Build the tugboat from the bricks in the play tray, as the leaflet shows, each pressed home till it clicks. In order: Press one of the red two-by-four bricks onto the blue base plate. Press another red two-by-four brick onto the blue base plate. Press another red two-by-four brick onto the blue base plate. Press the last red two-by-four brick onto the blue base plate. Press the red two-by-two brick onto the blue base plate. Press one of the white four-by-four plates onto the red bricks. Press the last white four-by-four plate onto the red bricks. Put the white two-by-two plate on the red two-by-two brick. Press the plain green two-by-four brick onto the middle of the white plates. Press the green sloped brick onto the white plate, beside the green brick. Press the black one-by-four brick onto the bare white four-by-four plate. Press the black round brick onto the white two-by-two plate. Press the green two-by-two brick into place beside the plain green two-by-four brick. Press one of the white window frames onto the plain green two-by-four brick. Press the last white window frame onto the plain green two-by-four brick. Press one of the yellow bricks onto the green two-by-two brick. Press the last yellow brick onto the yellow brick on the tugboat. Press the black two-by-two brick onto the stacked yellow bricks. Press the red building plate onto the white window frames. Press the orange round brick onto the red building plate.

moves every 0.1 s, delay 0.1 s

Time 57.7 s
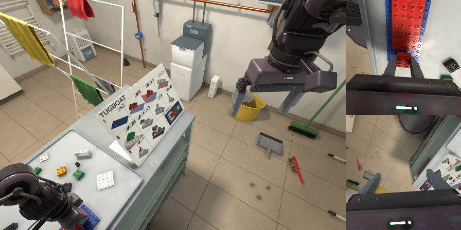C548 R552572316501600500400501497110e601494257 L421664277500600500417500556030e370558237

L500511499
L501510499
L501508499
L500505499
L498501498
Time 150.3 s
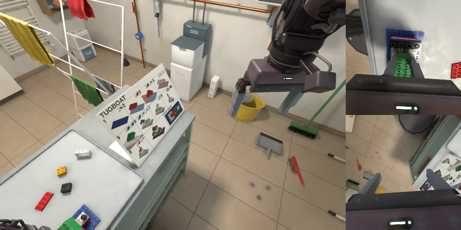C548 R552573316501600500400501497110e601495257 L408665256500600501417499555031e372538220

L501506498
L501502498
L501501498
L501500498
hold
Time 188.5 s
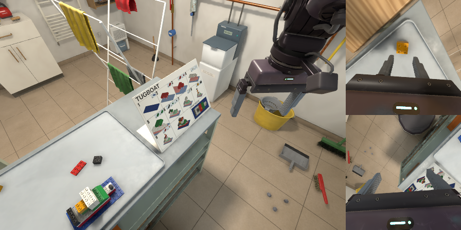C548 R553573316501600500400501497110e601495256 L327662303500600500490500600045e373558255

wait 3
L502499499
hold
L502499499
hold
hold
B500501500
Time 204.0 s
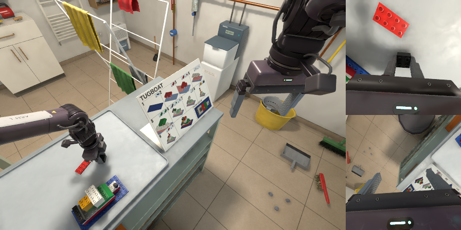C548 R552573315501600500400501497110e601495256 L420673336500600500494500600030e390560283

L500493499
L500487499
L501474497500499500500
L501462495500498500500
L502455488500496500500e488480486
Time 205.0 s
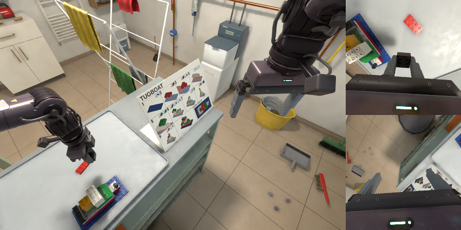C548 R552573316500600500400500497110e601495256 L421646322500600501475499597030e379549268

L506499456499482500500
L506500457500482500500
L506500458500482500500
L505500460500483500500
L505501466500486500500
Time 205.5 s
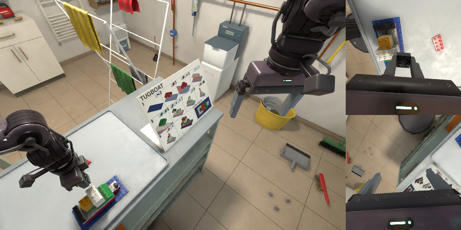C548 R552573316500600500400500497110e601495257 L424645299500600500442499582030e372552253

L504503474499490500500
L503505483499494500500
L502506491500496500500
L501503496
hold
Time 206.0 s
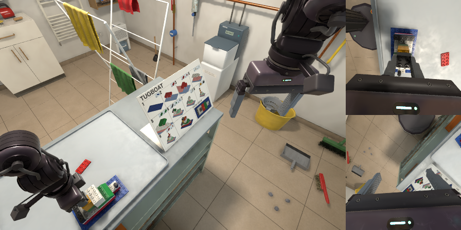C548 R552573316501600500400500497110e601495257 L426647287500600500429500570030e371554245

hold
L501504499
L501508499
L501508499
L501506500
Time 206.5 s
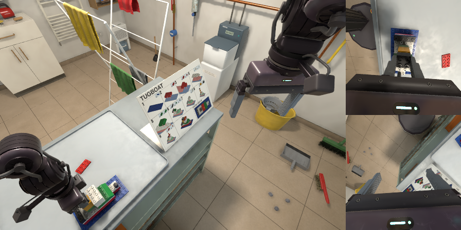C548 R552573316501600500400501497110e601495257 L426649286500600500428500570030e371554246

L502502501
L502499501
L499499500
L496499498
L500499496
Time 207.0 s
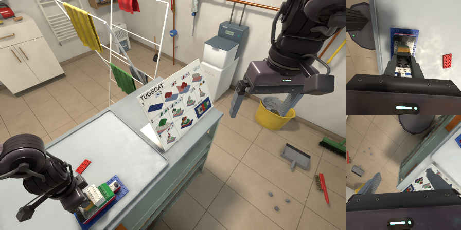C548 R552573316501600500400501497110e601495257 L426651287500600500429500570030e371554247

L505500496
L504500500
L501501504
L500505502
L500509499
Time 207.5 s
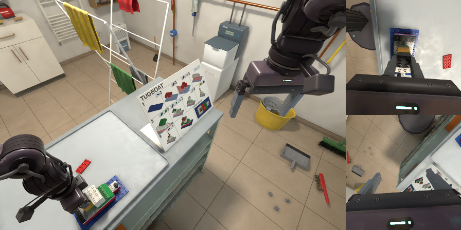C548 R552573316501600500400501497110e601495257 L426651287500600499429500570030e371555247

L500509499
L500507499
L500504499
L500500499
hold
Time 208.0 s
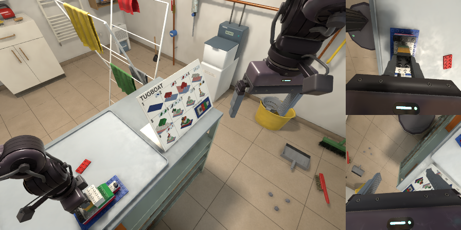C548 R552574316500600500400500497110e601495258 L425652287500600500429500570030e371555247

hold
hold
hold
L500500499500500500540
L500500499500500500540
L500500499500500500540
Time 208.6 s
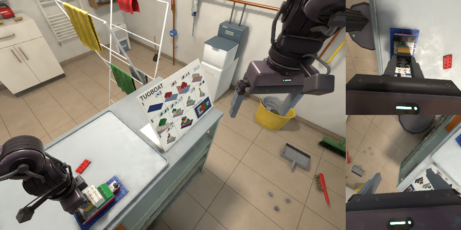C548 R552573316501600500400501497110e601495257 L426651286500600500429500570030e371555246

L500500499500500500540
L501499499500500500539
L501499499
hold
hold
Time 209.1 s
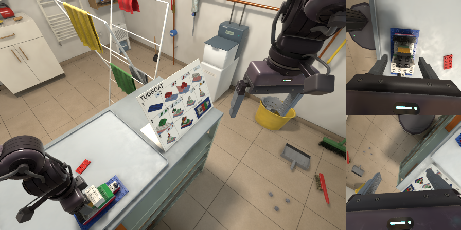C548 R552573316501600500400501497110e601495257 L426652286500600500428500570078e371555246

hold
L500499499
L500497499
L500493500
L499489502501503500500
L494484511500511500500
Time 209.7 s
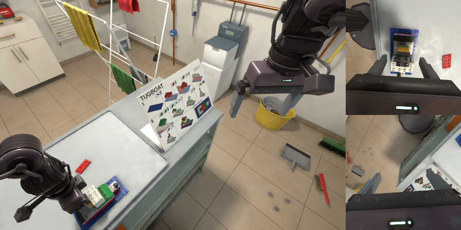C548 R552573316501600500400501497110e601495257 L425650287500600500429500570078e371554246

L487482521500519500500
L481487532500527500500
L477494537500533500500
Re499501502 L476498539500534500500e504493520
L476500539500534501500
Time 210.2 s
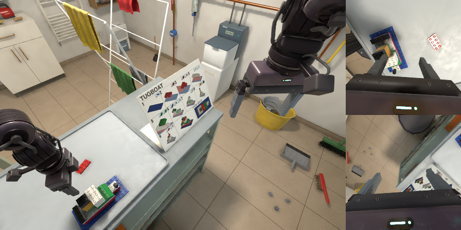C548 R552573316501600500400501497110e601495257 L416643303501600500469500595078e371553248

L475504539501535501500
L477512537500534500500
L480522533500530500500
L484530528501525500500e511503527
L489532517501516501500e510503523
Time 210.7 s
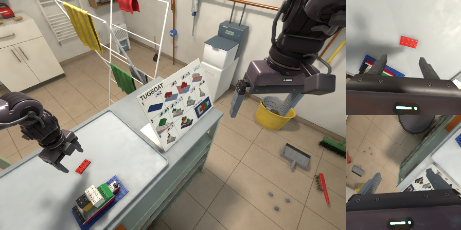C548 R552573316501600500400501497110e601495257 L403651323501600499530501595078e375551261

L495527507501508501500e506507516
L499519501
L500512499501501500500
L501505499
hold
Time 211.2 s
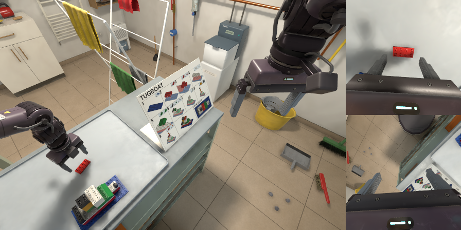C548 R552572315501600500400501497110e601495256 L400662327500600500542500591078e378553268

hold
L501503499
L501508498
L501515498
L501519499
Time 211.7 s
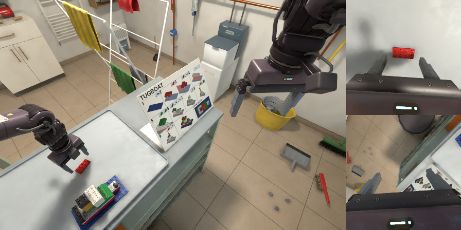C548 R552573316501600500400501497110e601495256 L400665327500600500541500591078e379554268

L501519499
L501515499
L500510499
L501506499
L501502499
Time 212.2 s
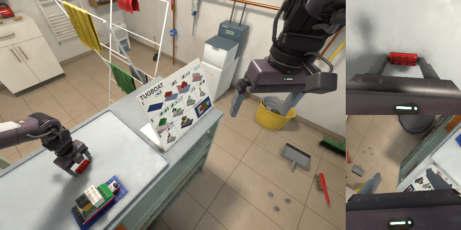C548 R552573316501600500400501497110e601495256 L400674327500600500541500591078e381558271

hold
hold
L500499499500500500460
L501499499500500500460
L501499499500500500460
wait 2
L501499499500500500460
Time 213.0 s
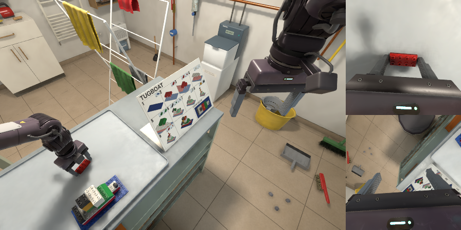C548 R552573316501600500400501497110e601495256 L401674327500600500542500591064e381558272

L501499499500500500490
L500499499500500500490
L500499499500500500490
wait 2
L501498499
L501495499
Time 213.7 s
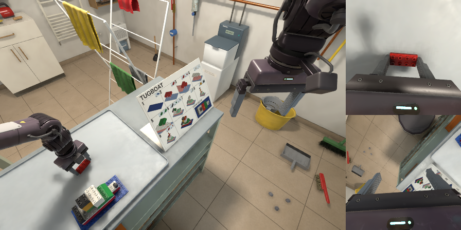C548 R552573316501600500400501497110e601495256 L400674327500600500542500591063e381558272

L501491499
L501482498
L502470498500499500500
L503459495500496500500e493483489
L507451492500493500500
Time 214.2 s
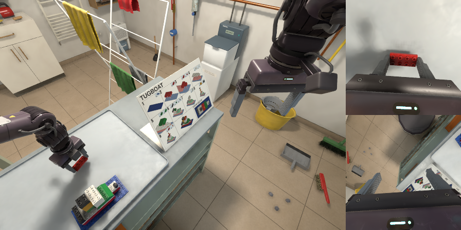C548 R552573315501600500400501497110e601495256 L401664326500600500540500592063e379556268

L513452485500487500500
L520459477499478501500
L525471471499472501500
L529486468500469500500
L530496467500467500500
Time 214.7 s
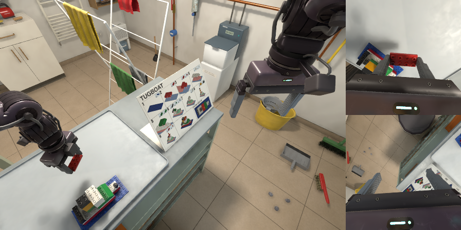C548 R552573316501600500400501497110e601495257 L411643316499600501503499600063e374550258

L530500465499466499500
L530500467500467499500
L528500469500469500500
Re499501502 L524500472500473500500e501499504
L519502478500478500500
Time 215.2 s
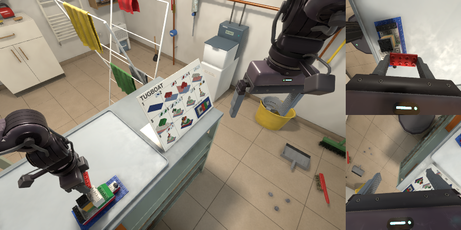C548 R552573316501600500400501497110e601495257 L427643298499600500444499583063e373552254

L514504485499485499500
L508506490499492499500
L504505495500496500500
hold
hold
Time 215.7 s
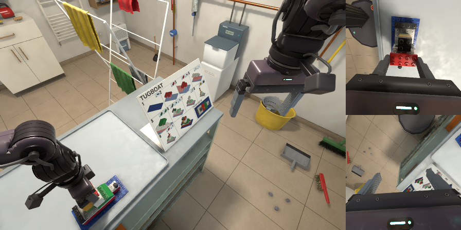C548 R552573316501600500400501497110e601495257 L432646292500600500428500570063e373552256

hold
L500505499
L500510499
L500511499
L501510500
L501508499
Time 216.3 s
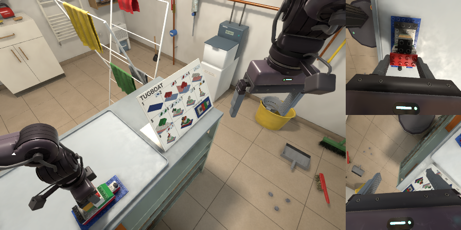C548 R552573316501600500400501497110e601495257 L431649292500600500429500570063e373553257

L500505499
L497501499
L495500499
L499500496
L503500495
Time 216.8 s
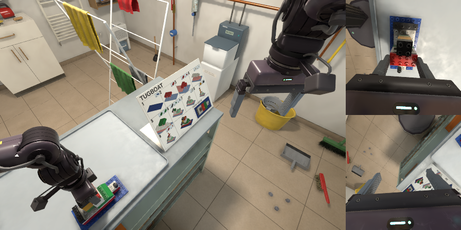C548 R552573316500600500400500497110e601495257 L431651292500600500429500570063e373554256

L501501499500500500500
L498503502
L500507501499500499500
L501513499
L501513499501500499500
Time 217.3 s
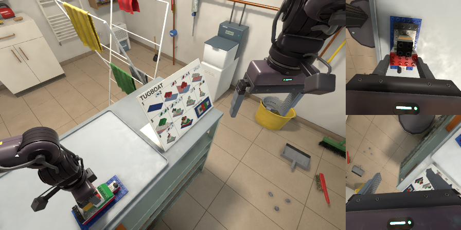C548 R552573316500600500400500497110e601495258 L431652293500600499428501570063e373554257

L501511499502500500500
L501511498501500501500
L501510499499500502500
L501506499499500501500
L501502498500500500500
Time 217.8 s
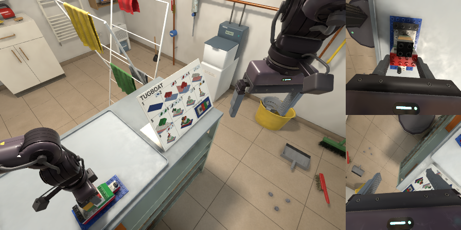C548 R552573316500600500400500497110e601495258 L431653293500600500428500570063e374555258

L501501498501500499500
hold
hold
hold
L501501498500500500513
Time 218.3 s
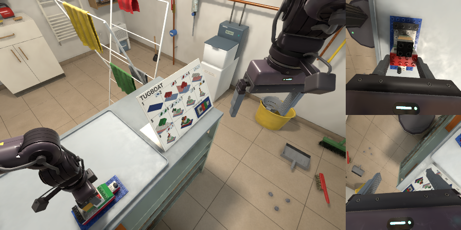C548 R552573316501600500400501497110e601495257 L431652292500600500428500570063e373555257

hold
hold
hold
hold
hold
hold
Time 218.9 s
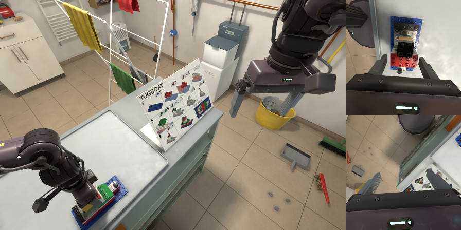C548 R552573316501600500400501497110e601495257 L431653292500600500428500570076e373555257

L501499500
L501497500
L499494498
L496491496
L485489489
L474490481
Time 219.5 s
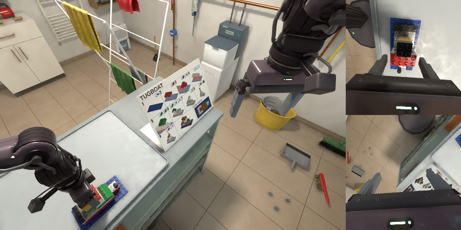C548 R552573316500600500400500497110e601495257 L429650291500600500428500570076e373554255

L464493474
L458497470e498505431
L457499470e504507431
L458500470e510502437
L458504471e513491448
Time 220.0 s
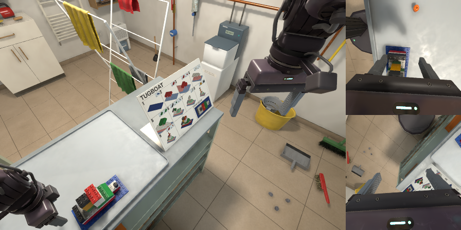C548 R552572316500600500400500497110e602495257 L408647277501600500428500570076e371556221

L459508471e514488457
L462513474e513492467
L467519477
L477523484
L487524490
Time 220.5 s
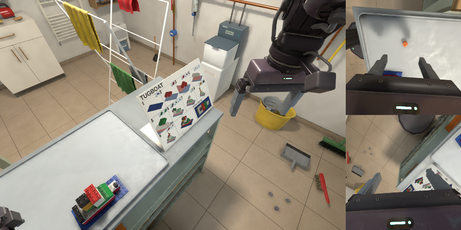C548 R552573316501600500400501497110e601495258 L387655263500600500428500570076e378551199

L495518496
L500511498
hold
L501500498
hold
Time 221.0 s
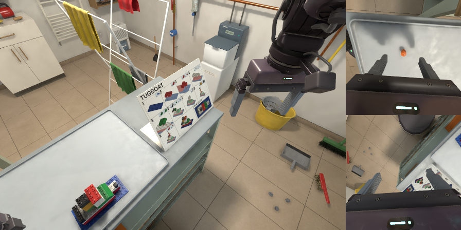C548 R552573316501600500400501497110e601495257 L385662261500600500428500570076e377551200

L501499499
hold
hold
hold
L502499500
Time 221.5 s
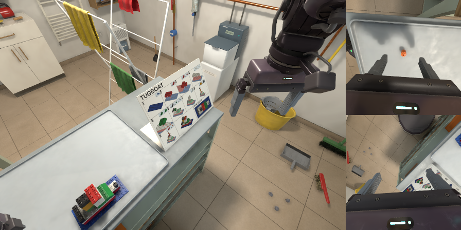C548 R552573316501600500400501497110e601495257 L384662261500600500428500570076e377551200

hold
hold
hold
L500503499500500500460
L500507499500500500460
L500513499500500500460e497505506
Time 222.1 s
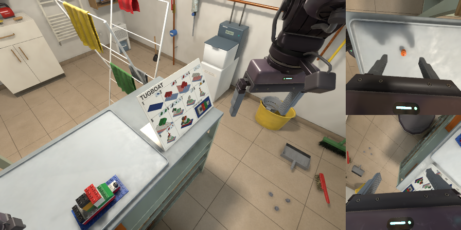C548 R552573316501600500400501497110e601495258 L385663261500600500428500570076e377551201

L500517498
L501516499
L501513499501500500462
L501509499
L501505499
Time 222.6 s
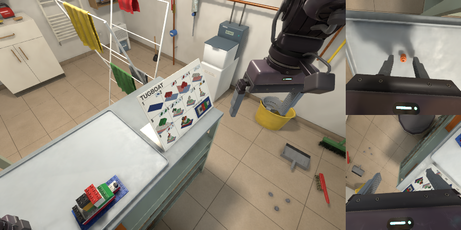C548 R552573316501600500400501497110e601495258 L384671261500600500428500570039e375553205

hold
hold
L501499499
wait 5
L501499498
hold
hold
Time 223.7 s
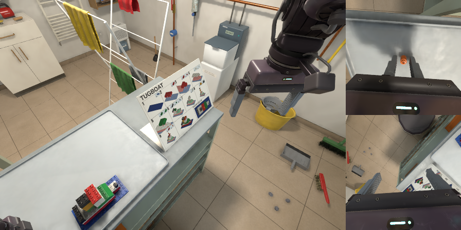C548 R552573316501600500400501497110e601495258 L384673261500600500428500570030e375553206

hold
L501500499500500500470
hold
hold
hold
hold
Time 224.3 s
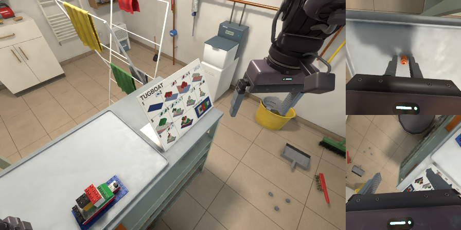C548 R552573316501600500400501497110e601495258 L384673261500600500428500570020e375553206

hold
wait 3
L501498500
L501495500
L501490499
L502480499
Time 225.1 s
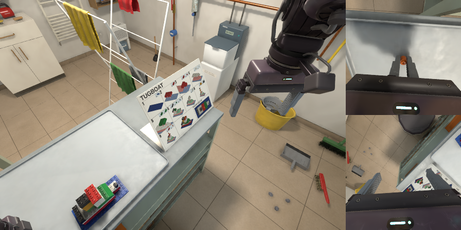C548 R552573316501600500400501497110e601495257 L384672261500600500428500570014e375553205

L503468500
L507458502
L512452506
L520455511
L531465518
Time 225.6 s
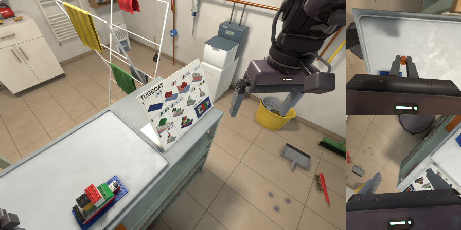C548 R552573316501600500400501497110e601495258 L388651264500600501428499570014e379550197

L539477524
L544490528
L547498529
L547499528
L546499527500500500500
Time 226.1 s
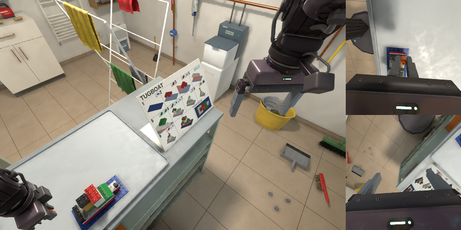C548 R552573316501600500400501497110e601495258 L411643278500600500428500570014e371552217

L545499526
L540500523
L533502519
L523503512
L512505506
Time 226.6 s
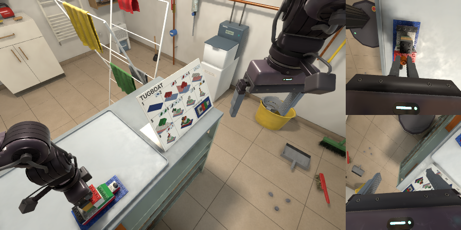C548 R552573316501600500400501497110e601495257 L432644290500600500428500570014e372556251

L505505502
hold
hold
hold
hold
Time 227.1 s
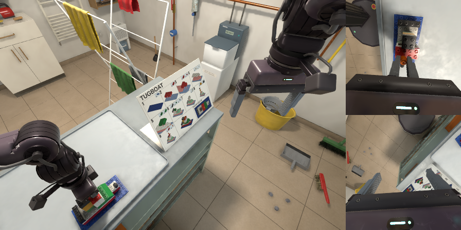C548 R552573316501600500400501497110e601495257 L434645292500600500428500570014e374557257

L500503499
L500507499
L500508498500501500500
L500506499
L502502501
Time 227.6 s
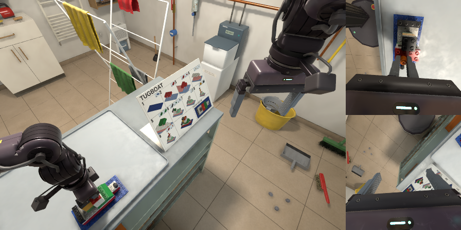C548 R552573316501600500400501497110e601495257 L434648292500600500429500570014e374558257

L503500502
L499500501
L496500498
L500501495
L505501495
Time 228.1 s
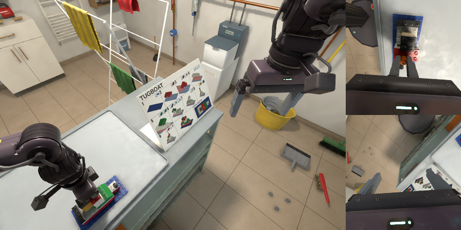C548 R552573316500600500400500497110e601495257 L433648292500600500429500570014e373558256

L503501499
L499502503
L499504501
L501505498
L501504498
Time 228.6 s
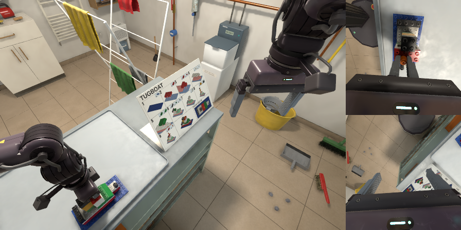C548 R552573316500600500400500497110e601495257 L434649292500600500429500570014e374559257

hold
L501502498
L501500498
hold
hold
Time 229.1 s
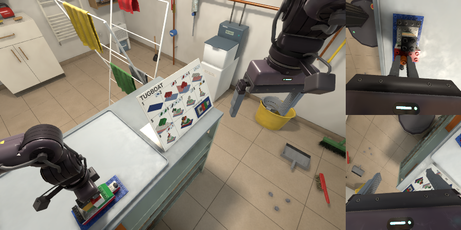C548 R552573316501600500400501497110e601495257 L434649292500600500429500570014e374559257

hold
L501500498500500500540
L501500498500500500540
L501500498500500500540
L501500498500500500540
L501500498500500500540
L500499499500500500540
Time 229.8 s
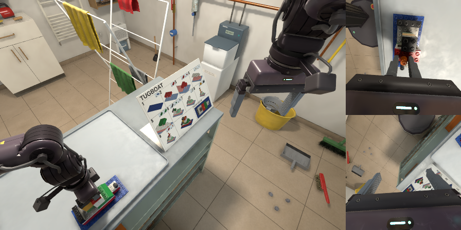C548 R552573316501600500400501497110e601495257 L434649292500600500429500570030e374559257

L500499499500500500540
L500499500500500500540
L501499499500500500534
L501499499
hold
